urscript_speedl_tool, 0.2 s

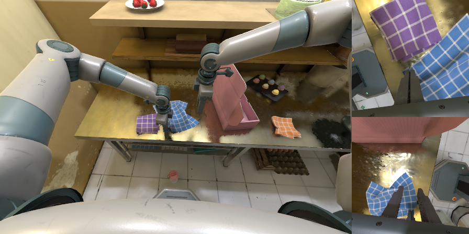R 117 494 409, 0 100 0, -3 0 -100, 38. L -60 651 388, 0 100 -1, 21 1 98, 2. Base. Head 3 54. Camera 671, 0 82 58, 100 0 0

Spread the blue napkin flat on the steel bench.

speedl(in_tool([0.000, -0.003, 0.010, 0.02, 0.02, -0.07]), a=5) # right
rq_move(180) # right
speedl(in_tool([0.000, 0.000, 0.000, 0.00, 0.00, 0.00]), a=5) # left
rq_move(255) # left
set_base([0.000, 0.000, 0.00])
set_head([0.00, 0.00])
